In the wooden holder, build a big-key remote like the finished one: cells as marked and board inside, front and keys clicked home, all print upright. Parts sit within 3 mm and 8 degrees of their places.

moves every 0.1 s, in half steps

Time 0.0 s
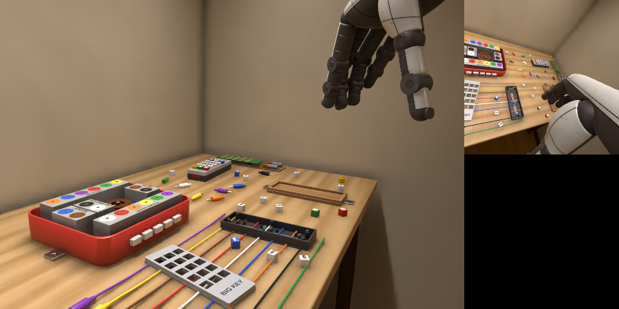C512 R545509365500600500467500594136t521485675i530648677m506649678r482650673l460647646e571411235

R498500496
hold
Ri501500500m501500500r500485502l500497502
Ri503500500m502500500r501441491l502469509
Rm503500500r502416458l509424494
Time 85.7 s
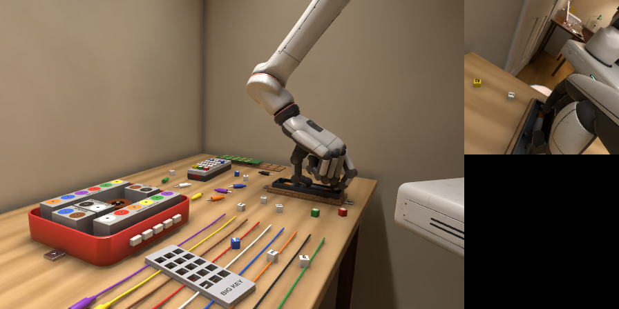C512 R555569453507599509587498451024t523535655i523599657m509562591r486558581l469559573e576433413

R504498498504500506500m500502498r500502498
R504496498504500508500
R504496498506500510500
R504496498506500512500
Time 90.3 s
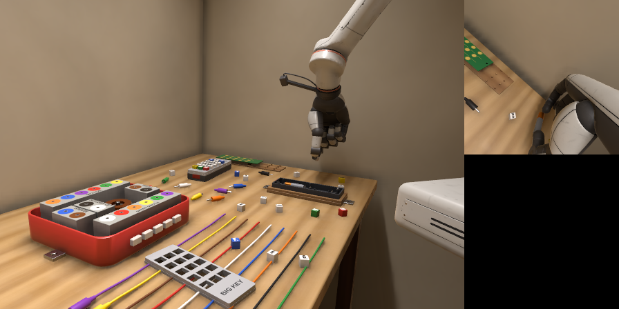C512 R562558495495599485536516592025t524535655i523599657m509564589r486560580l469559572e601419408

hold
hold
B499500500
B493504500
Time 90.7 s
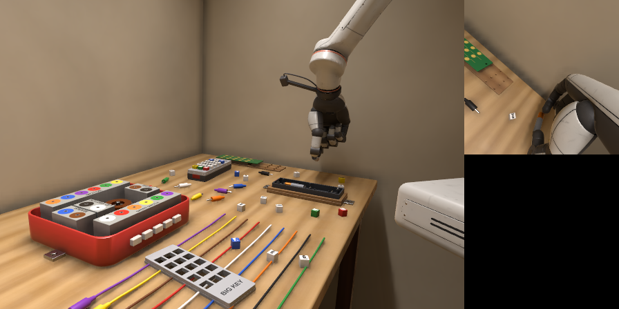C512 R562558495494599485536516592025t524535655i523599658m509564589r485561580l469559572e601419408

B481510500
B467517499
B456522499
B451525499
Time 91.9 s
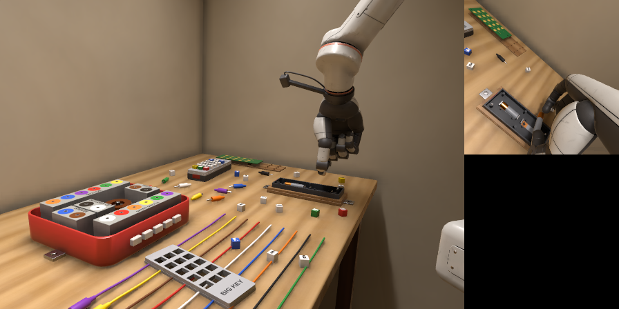C512 R557558454494599486537515592025t524535655i523599658m509564589r485561580l469559572e595419367

R502498498
hold
hold
hold
R502498500496486502500
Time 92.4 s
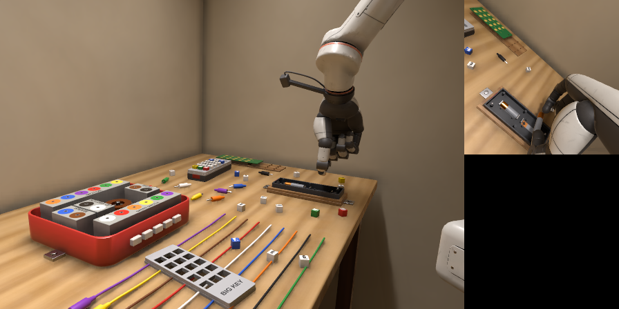C512 R557558454494599485536516592025t524535655i523599658m509564589r485561580l469559572e595419367

R502498500490472504500
R502498502488468504500t500514495i502485494
R500498502488468502500
R500498502488466502500
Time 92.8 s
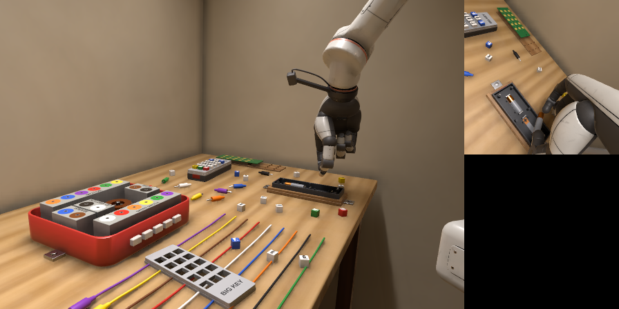C512 R557558454497597476514524596025t523535655i523599658m509564589r485561580l469559572e598419369

R500498502490462502500
R498500500492456502500
R498502500494450500500
R498502500498446500500
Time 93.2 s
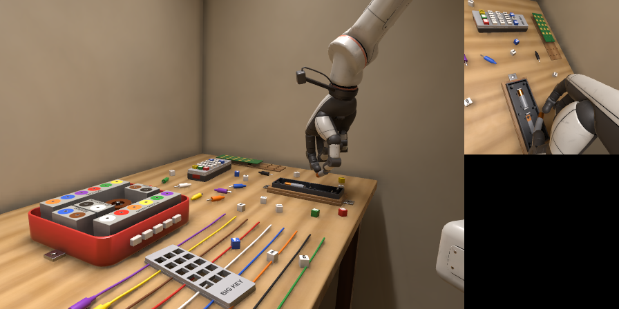C512 R556558454507595470483531594025t523535655i523599658m509564589r485561580l469559572e599421372

R498504498500444502500
R498504494504448504500
R500506494508456508500
R502506492510462510500
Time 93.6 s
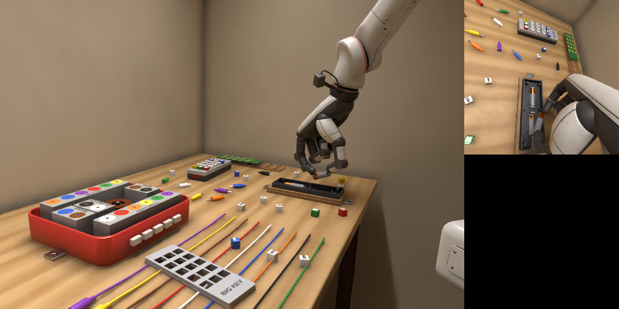C512 R556560454515596477448527581025t523535655i523599658m509564589r485561580l469559572e600421373

R504506492512468510500
R504504494512476512500
R504504494510478512500
R504504496510480512500
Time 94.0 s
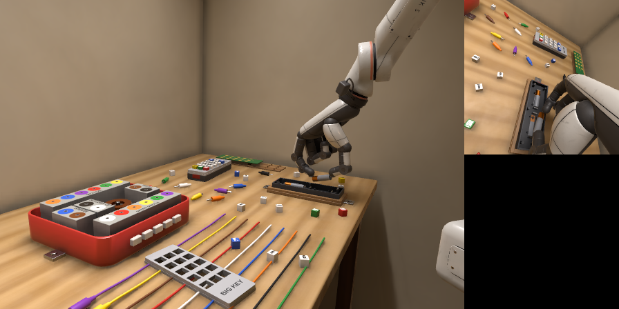C512 R556561454512599488430517570025t523535655i523599658m509564589r485561580l469559572e602420373

R504504496510484512500
R504506494510484514500
R504504496510484514500
R506506496510486514500
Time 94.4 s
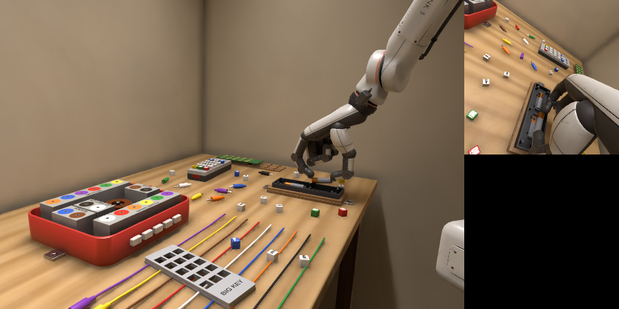C512 R556563453504600497421505561025t523535655i523599658m509564589r485561580l469559572e605420374

R504506496510486514500
R504506496510484514500
R504506498508482514500
R504506498506488510500
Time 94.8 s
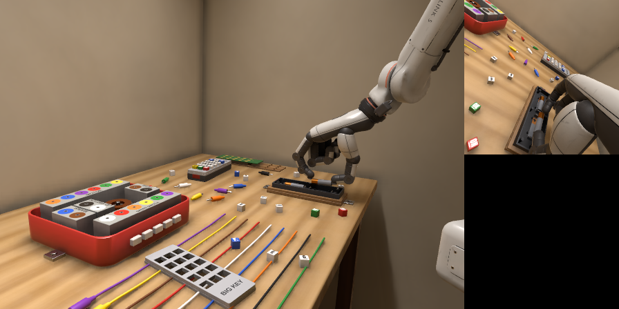C512 R556564453493600504414492551025t523535655i523599658m509564589r485561580l469559572e607421377

hold
R502498498500500502500
hold
hold
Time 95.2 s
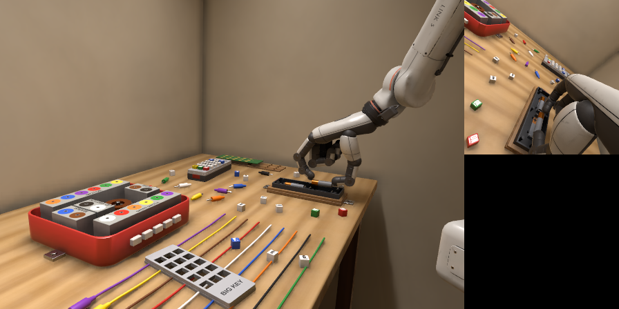C512 R556565454491599505414490549025t523535655i523599658m509564589r485561580l469559572e608422378

R500502498504498500500
R498508496510498500500
R500510496510498498500
R502508496506500498500
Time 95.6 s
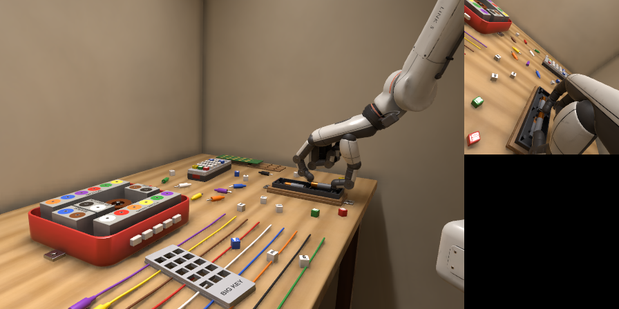C512 R556566454491599510413488548025t523535655i523599658m509564589r485561580l469559572e607422378

R502506498
R500506498
R500504498
R502506498
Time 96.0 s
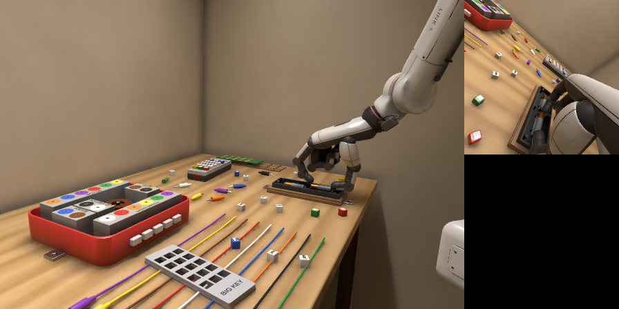C512 R556567453492599511413488548025t523535655i523599658m509564589r485561580l469559572e607422378

R502504500
R502504500
hold
hold
R502500500t501508498i501491496
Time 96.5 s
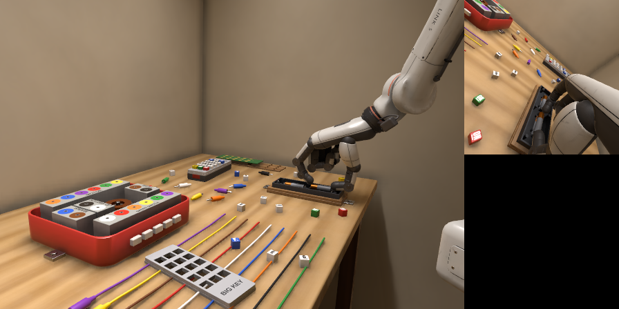C512 R556568453492599511413488548025t523535654i523599658m509564589r485561580l469559572e607422378

R502498500t500501500i500498500
R502496500t500499500i500501502
R502492498
R500488498496500500500
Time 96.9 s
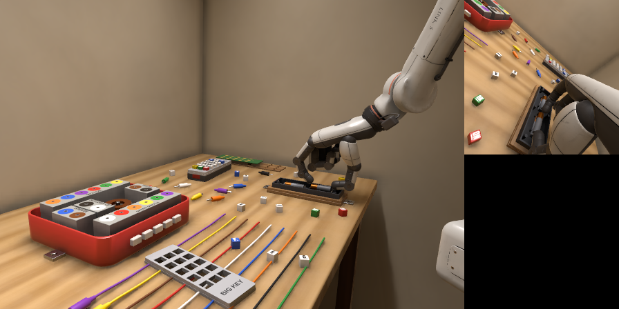C512 R556567453492599510413488548026t523535655i523600659m509564589r485561580l469559572e607422378

R496486502490500496500t500497500i500500499m500499505r500499502l501498503
R484490512490500494500i500500497m500499508r501495505l500499505
R472496520492502496500i500501497m500500508r500497509l501496506
R466500520494502496500m500500508r500499505l501498507
